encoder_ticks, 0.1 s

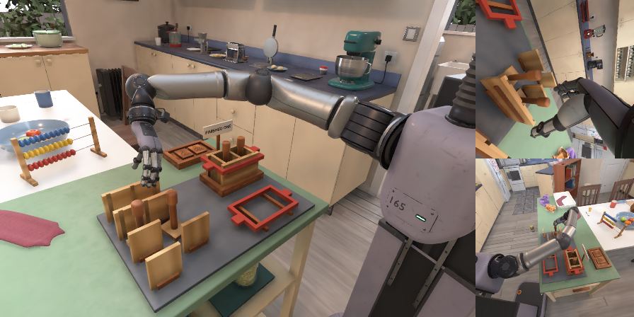R joints 113 66 62 58 -36 -86 -123, 521 -379 172, 39 9 -91, -22 98 0, 80, tips 13 -7 104, 18 85 105, 3 88 105, -10 88 102. Torso joints 745. Base. Camera 601 182 514, -44 -76 -48, -88 48 5
3329,2799,2758,2707,1641,1071,647,80,13,-7,104,18,85,105,3,88,105,-10,88,102,745,0,0,2048

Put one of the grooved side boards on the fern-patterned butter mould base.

3298,2804,2749,2714,1653,1102,620,56,13,7,105,18,72,106,3,75,105,-10,76,102,745,0,0,2048
